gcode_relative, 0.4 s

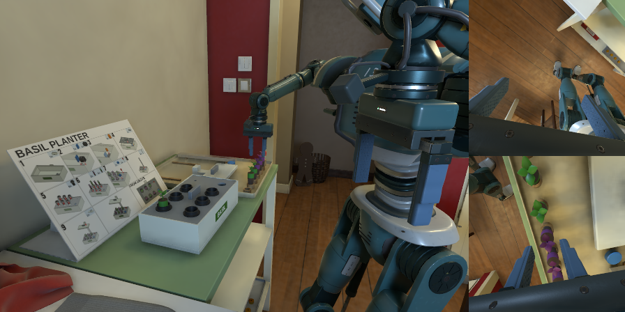R 263 -437 115, 0 0 -100, 91 -41 0, 39. L 253 329 293, 0 -1 -100, 0 -100 1, 110. Base. Camera 490 643 447, -12 -95 -30, -99 12 0

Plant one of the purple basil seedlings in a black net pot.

T1 G91 G1 X0.4 Y-0.4 Z-6.4
